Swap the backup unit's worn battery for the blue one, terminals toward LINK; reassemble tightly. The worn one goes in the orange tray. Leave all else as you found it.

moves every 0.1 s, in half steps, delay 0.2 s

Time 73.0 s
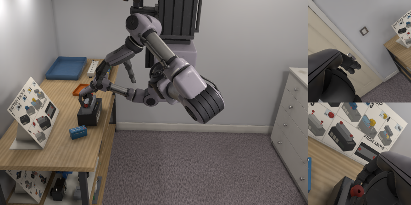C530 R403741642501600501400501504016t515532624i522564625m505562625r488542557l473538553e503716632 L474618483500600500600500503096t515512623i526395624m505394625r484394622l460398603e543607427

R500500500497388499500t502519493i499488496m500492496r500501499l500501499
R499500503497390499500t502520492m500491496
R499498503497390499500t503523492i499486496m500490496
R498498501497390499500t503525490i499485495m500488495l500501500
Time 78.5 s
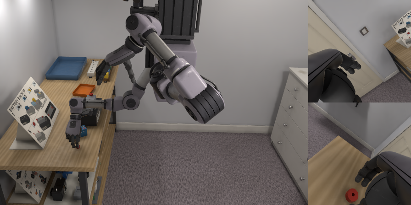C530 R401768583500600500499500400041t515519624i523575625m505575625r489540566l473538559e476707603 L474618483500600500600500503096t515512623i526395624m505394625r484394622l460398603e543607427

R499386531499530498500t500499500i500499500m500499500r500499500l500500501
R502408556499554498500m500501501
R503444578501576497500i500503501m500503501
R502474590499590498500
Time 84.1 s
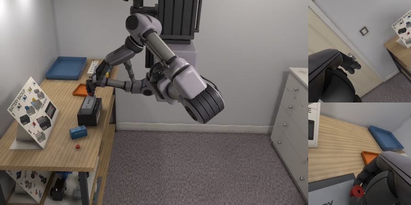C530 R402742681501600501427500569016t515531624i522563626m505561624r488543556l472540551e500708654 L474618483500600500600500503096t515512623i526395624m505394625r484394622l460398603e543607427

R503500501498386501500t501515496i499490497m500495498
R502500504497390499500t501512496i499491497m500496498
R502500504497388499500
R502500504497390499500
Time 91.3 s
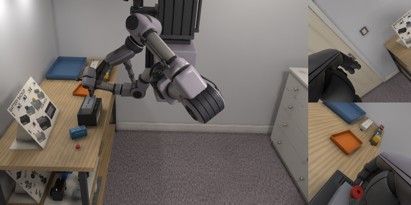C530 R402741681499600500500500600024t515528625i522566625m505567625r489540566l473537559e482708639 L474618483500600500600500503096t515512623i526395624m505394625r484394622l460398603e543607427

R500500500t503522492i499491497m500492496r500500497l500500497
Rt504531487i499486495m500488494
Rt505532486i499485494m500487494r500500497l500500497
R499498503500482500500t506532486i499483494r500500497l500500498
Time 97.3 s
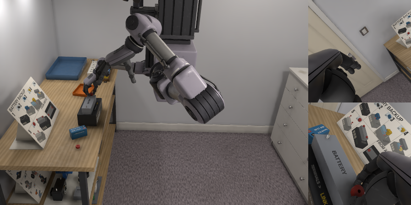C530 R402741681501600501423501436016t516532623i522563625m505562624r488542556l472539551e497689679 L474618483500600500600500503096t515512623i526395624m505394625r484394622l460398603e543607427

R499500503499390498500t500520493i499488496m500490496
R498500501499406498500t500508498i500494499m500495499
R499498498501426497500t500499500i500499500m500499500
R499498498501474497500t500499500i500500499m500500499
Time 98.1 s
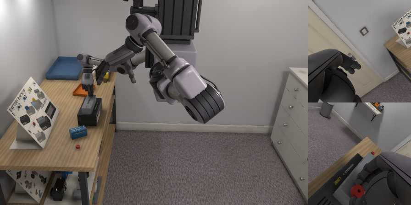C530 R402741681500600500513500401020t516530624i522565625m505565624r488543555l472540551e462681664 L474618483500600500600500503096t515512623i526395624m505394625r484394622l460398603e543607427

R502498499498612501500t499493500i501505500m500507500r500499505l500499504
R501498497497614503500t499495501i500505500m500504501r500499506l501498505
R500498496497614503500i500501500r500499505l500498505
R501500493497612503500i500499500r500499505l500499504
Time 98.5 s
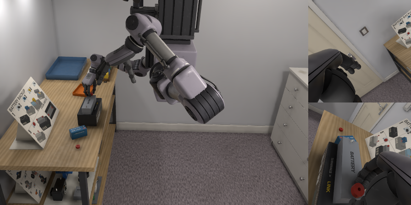C530 R402741682501600502445502417031t516525624i523571625m505571625r488542558l473539553e488689676 L474618483500600500600500503096t515512623i526395624m505394625r484394622l460398603e543607427

R499498494499612503500t500499500r500499504l500500503
R498500496500610504500
R497498497502612504500
R499500498501612502500r500500501
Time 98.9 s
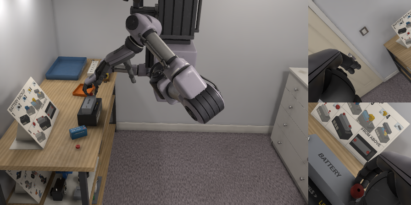C530 R403741681502600500402502482034t515523624i523572625m505572625r489540565l473537558e506693677 L474618483500600500600500503096t515512623i526395624m505394625r484394622l460398603e543607427

R497498497501614502500
R498500501503612501500
R497500497502614499500t500501500m500499500
R498500496502612499500t500504500i500496500m500495500
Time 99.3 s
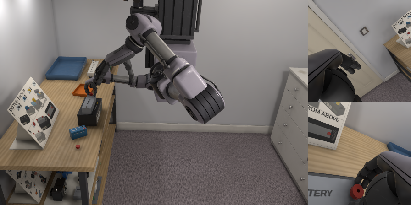C530 R402741681500600499418500557035t515522624i523571625m505572625r489540566l473538559e503706659 L474618483500600500600500503096t515512623i526395624m505394625r484394622l460398603e543607427

R497498497502612499500t500505500i499493500m500495500
R499498498501594497500i500496500m500495500
R497498499501572497500t500504500i500495500m500495500
R500500500504544498500t500504500i500496500m500495500
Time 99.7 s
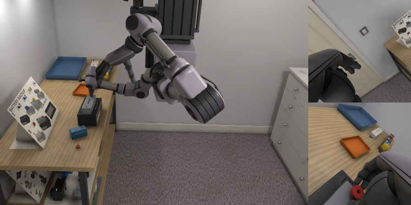C530 R402741681499600499485501599028t515525624i522568625m505568625r489540566l473538559e486709641 L474618483500600500600500503096t515512623i526395624m505394625r484394622l460398603e543607427

Rt500504500
R502500499t501509498i500496499m500496498r500500499
R500500500499500498500t502521493i499491497m500491496r500500497l500500498
Rt503528489i499487495m500487494
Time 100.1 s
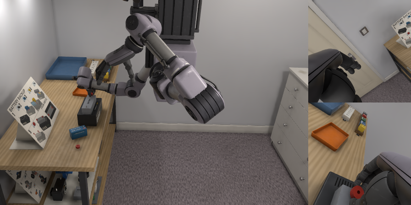C530 R402741681500600501519499598020t515528625i522563625m505563626r489540566l473538559e476706637 L474618483500600500600500503096t515512623i526395624m505394625r484394622l460398603e543607427

Rt502524491m500489495r500500497l500500497
R500500500500482500500m500489495r500500497
R501500502500458500500t502522492i499488496l500500498
R503500501500428500500t502516495i499491498m500492497r500500497l500500498
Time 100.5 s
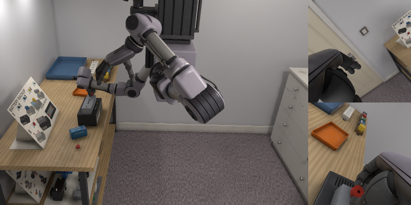C530 R402741681500600500520500598016t515531624i522563625m505561625r489540563l473538557e476706637 L474618483500600500600500503096t515512623i526395624m505394625r484394622l460398603e543607427

R503500501500404500500t501515496i499492498m500493498l500500498
R503500501498390501500t501515495r500501497l500501498
R501500502498390501500r500501497l500501498
R501500502498386501500t500514496i499493498m500494497l500501498
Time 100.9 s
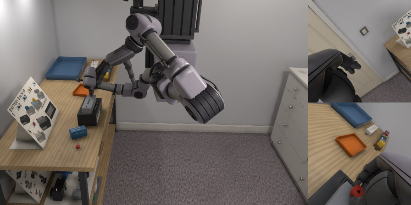C530 R402741681501600501473500596017t515530624i522563625m505561625r489540559l473538554e488709642 L474618483500600500600500503096t515512623i526395624m505394625r484394622l460398603e543607427

R503500501499388503500t500513497m500495498r500501498
R503500501498388501500l500501499
R503500501498388501500t500513496r500502499l500501499
R501500502498388501500t500511497i500493498r500501500l500501499
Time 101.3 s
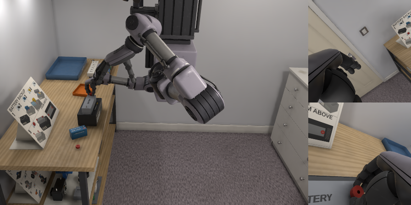C530 R402741681500600501412500548017t515530624i522563625m505561625r488542556l473539552e504705661 L474618483500600500600500503096t515512623i526395624m505394625r484394622l460398603e543607427

R502500504498388501500t500510497i500494498m500495498
R502502504497388499500
R502500504497388499500
R502500504497388499500t500512497i499492498m500494498
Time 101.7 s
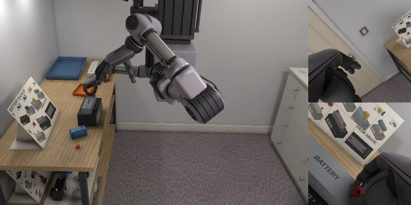C530 R402741681500600501404501471017t515530624i522563625m505562625r488543556l472540551e505692678 L474618483500600500600500503096t515512623i526395624m505394625r484394622l460398603e543607427

R500500504497388499500t500516495i499489497m500491497
R499500503499388498500m500491496
R499500503500390500500t500513496i499490497m500492497
R500500500499406498500t500505499i500496499m500497499
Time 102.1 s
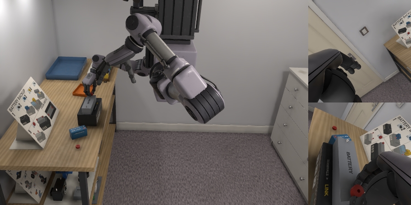C530 R402741681500600500454500411017t516532624i522564626m505562625r488543556l472540551e485688675 L474618483500600500600500503096t515512623i526395624m505394625r484394622l460398603e543607427

R500498500501426497500t500499500i500499500m500500501
R502500499501474497500t500499500i500501500m500501500
R503500501501524497500t500499500
R503502503502568499500t500499500i500501500m500501500
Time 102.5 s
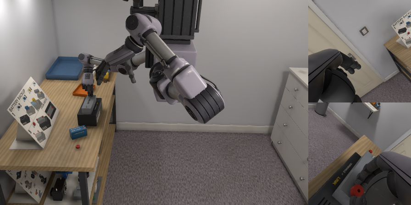C530 R402741681499600499518499402018t516531624i522565626m505564626r488543556l472540551e460680663 L474618483500600500600500503096t515512623i526395624m505394625r484394622l460398603e543607427

R503502501502596499500t500498500i500502500m500502500
R502500499500608500500t500494500i500505499m500506499r500499502l500499502
R502498499498614501500t499493500i501506499m500508499r500499505l500499504
R501498497496614502500i500504499m500505499r500499505l501498505
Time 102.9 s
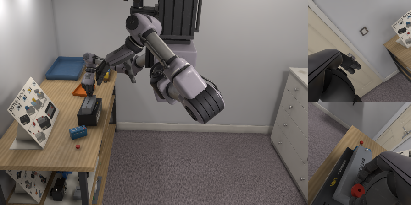C530 R402741682500600501481501402023t516530624i522568626m505566626r488543556l472540551e474686670 L474618483500600500600500503096t515512623i526395624m505394625r484394622l460398603e543607427

R500500496497610503500i500500501m500501500r500499505l500498505
R499500494497610503500i500499500r500499505l500499504
R500498496500610504500r500499504l500500503
R500500496500614504500i500499500r500499503
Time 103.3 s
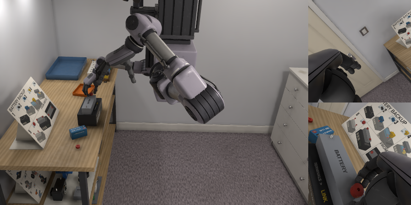C530 R402741682502600501416502446035t515523624i523573625m505572625r488542561l473538556e500690680 L474618483500600500600500503096t515512623i526395624m505394625r484394622l460398603e543607427

R498500496501614502500l500500501
R497500497501614502500
R497498499503614501500
R499500498502612499500
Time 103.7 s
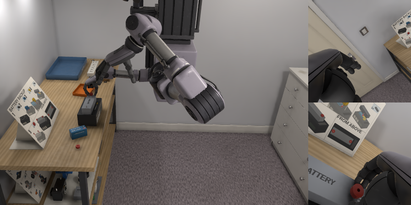C530 R403741681501600500402501521034t515523624i523572626m505572625r489540566l473538559e507700670 L474618483500600500600500503096t515512623i526395624m505394625r484394622l460398603e543607427

R497500499502612499500i500498500m500499500
R497500497502612499500t500504500i499494500m500495500
R498500496502610499500
R499498498502594499500t500504500i499494500m500495500
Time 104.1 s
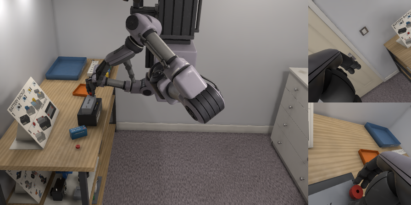C530 R402741681500600499448501585034t515523624i523571626m505571625r489540566l473538559e495709649 L474618483500600500600500503096t515512623i526395624m505394625r484394622l460398603e543607427

R497498499504574498500t500504500i500495500m500495500
R500500500501526497500m500495500
R499500498501476497500t500499500m500499500
R503502501499432498500t501509498i499493498m500496498r500500499l500500499
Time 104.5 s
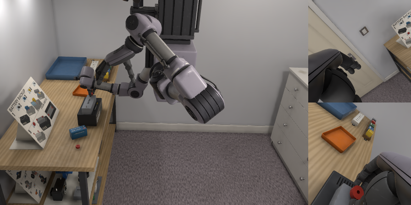C530 R402741681499600500511500599022t515527624i522564626m505565625r489540566l473538559e479707638 L474618483500600500600500503096t515512623i526395624m505394625r484394622l460398603e543607427

R502502499500406500500t502522492i499487495m500491495r500500497l500500498
R502500499500392500500t503530488i499482493m500487494l500500497
R502498499500386500500m500489495r500500497
R501498502498388501500t502528489i498481493m500488495r500500497l500500498
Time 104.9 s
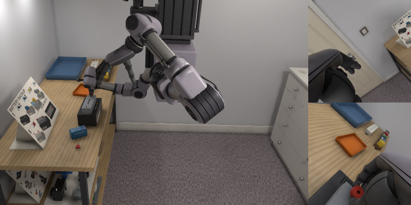C530 R402741681501600500474500597017t516530624i522562626m505561624r489540565l473538558e488709643 L474618483500600500600500503096t515512623i526395624m505394625r484394622l460398603e543607427

R501498502499388503500t502526490i499482494l500500498
R503498501498388501500t502524491i499483494m500490496r500500497l500500498
R503498501498388501500t502521493i499486496m500492497l500501498
R503500503498388501500t501517495i499488496m500494498r500501497l500501498
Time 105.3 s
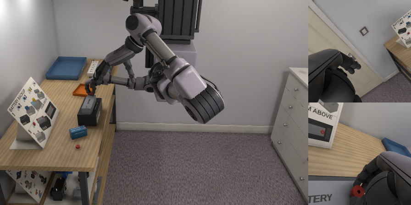C530 R402741681501600501413500548016t515531624i522562626m505560624r489540561l473538555e504705661 L474618483500600500600500503096t515512623i526395624m505394625r484394622l460398603e543607427

R502500504498390501500t501513496i499490497m500495498l500501498
R502500504497388499500t500510497i499491497m500496498r500501498l500501498
R502500504497390499500t500508498i499492498m500497499r500501499
R502500504497386499500i499490497r500501499l500501499
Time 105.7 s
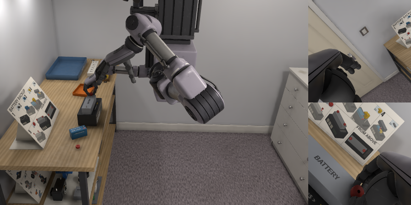C530 R402741681500600501404500470017t516531624i522563626m505561625r488541558l473539553e505692678 L474618483500600500600500503096t515512623i526395624m505394625r484394622l460398603e543607427

R502500504499388498500t500513496i499487496m500494498r500501499l500501499
R500500504499390498500r500501499
R500500504499390498500t500511497i499489497m500494498
R501498502501406497500t500504499i500495499m500498499
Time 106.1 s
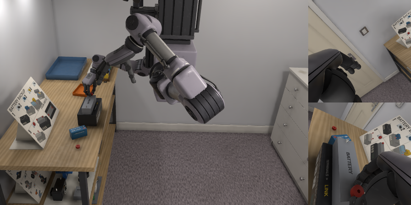C530 R402741681499600500454500411017t516531624i522564626m505562625r488542556l472540551e486688675 L474618483500600500600500503096t515512623i526395624m505394625r484394622l460398603e543607427

R500498500501428497500t500499500i500499500m500501500r500499501
R501498502501472497500t500499500i500500499
R503500501501524497500t500499500i500501500
R503502503502568499500t500499500m500501500
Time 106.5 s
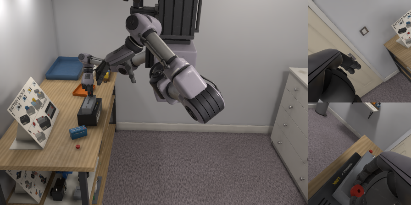C530 R402741681499600499519499402018t516531624i522565627m505563625r488543556l472540551e460680663 L474618483500600500600500503096t515512623i526395624m505394625r484394622l460398603e543607427

R503500503502596499500t500497500i500501500m500502500
R503498501500608500500t500494500i501505499m500506500r500500502l500499502
R502498499498612501500t499493501i501507499m500507500r500499505l501498505
R501500497498612501500t499496501i501506499m500506500r500499505l501498506
